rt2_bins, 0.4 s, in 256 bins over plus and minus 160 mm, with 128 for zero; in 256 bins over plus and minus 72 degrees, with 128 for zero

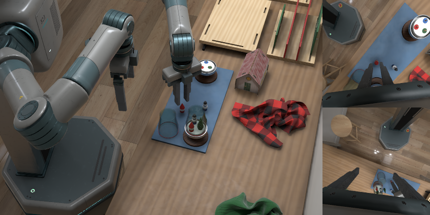R 445 -275 282, 0 0 -100, 0 100 0, 128. L 602 -114 76, 0 0 -100, 82 58 0, 26. Camera 704 -1225 1333, -10 64 -76, 99 12 -3

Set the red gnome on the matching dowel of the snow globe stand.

0 128 128 128 128 128 128 0 129 127 103 128 128 128 203
